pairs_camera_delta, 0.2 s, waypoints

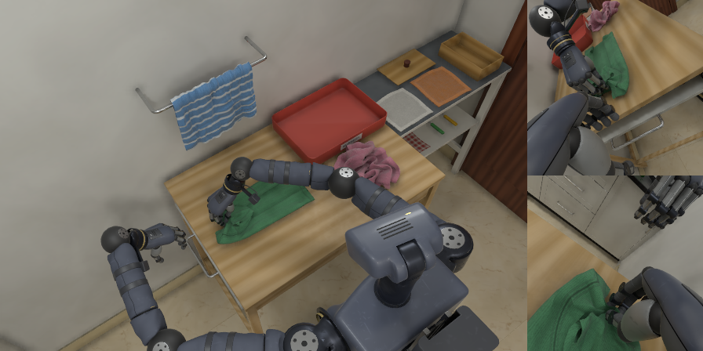R -129 149 1441, 9 57 82, -85 47 -23, 0, tips 17 45 122, 22 59 127, 3 55 125, -13 49 122, -27 51 109. L -281 235 1309, 8 58 81, -78 54 -30, 59, tips 15 -10 124, 21 -84 125, 4 -84 125, -13 -85 122, -28 -87 110. Base. Camera 2099, -8 -58 -81

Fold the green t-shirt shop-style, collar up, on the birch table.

R: position x=+1 y=-8 z=-10 rotation rx=-0.8 ry=-0.7 rz=+0.6 thumb thumb_x=+5 thumb_y=+34 thumb_z=-21 index index_x=-2 index_y=-28 index_z=-13 middle middle_x=+1 middle_y=-11 middle_z=-6 ring ring_x=+0 ring_y=+0 ring_z=+0 little little_x=+0 little_y=+0 little_z=+0 | L: position x=+0 y=+0 z=+0 grip=+1 thumb thumb_x=+0 thumb_y=+0 thumb_z=+0 index index_x=+0 index_y=+0 index_z=+0 middle middle_x=+0 middle_y=+0 middle_z=+0 ring ring_x=+0 ring_y=+0 ring_z=+0 little little_x=+0 little_y=+0 little_z=+0 | base forward=+0 left=+0 turn_left=+0.0
